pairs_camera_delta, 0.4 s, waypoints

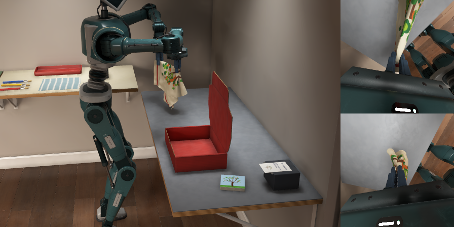R 41 -237 2530, 3 92 39, -80 26 -55, 4. L -61 -294 2666, 2 93 38, -81 24 -54, 10. Base. Camera 996, -1 -93 -38

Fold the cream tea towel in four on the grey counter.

R: position x=-36 y=+9 z=-23 rotation rx=+0.2 ry=+15.2 rz=+8.0 grip=+2 | L: position x=+11 y=+0 z=+1 rotation rx=+0.0 ry=+15.2 rz=+6.8 grip=-5 | base forward=+0 left=+0 turn_left=+0.0
